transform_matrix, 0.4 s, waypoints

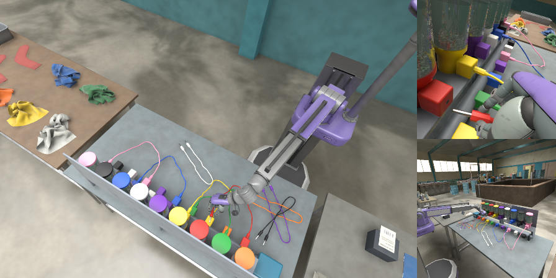R 878 -234 156, 42 3 -91, 7 -100 0, 0, tips 15 38 121, 21 61 122, 7 32 70, -8 29 64, -17 31 56. Base. Camera 1213 -127 1309, -50 -26 -83, -54 84 6
matrix: 0.907 0.071 0.415 0.878 0.066 -0.997 0.027 -0.234 0.416 0.003 -0.909 0.156; gripper: 0.000; thumb: 0.015 0.038 0.121; index: 0.021 0.061 0.122; middle: 0.007 0.032 0.070; ring: -0.008 0.029 0.064; little: -0.017 0.031 0.056
base: 0.000 0.000 0.000

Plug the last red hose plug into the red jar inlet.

matrix: 0.906 0.072 0.416 0.879 0.067 -0.997 0.026 -0.234 0.417 0.004 -0.909 0.155; thumb: 0.019 0.051 0.117; index: 0.018 0.047 0.117; middle: 0.007 0.032 0.069; ring: -0.009 0.029 0.063; little: -0.017 0.032 0.056
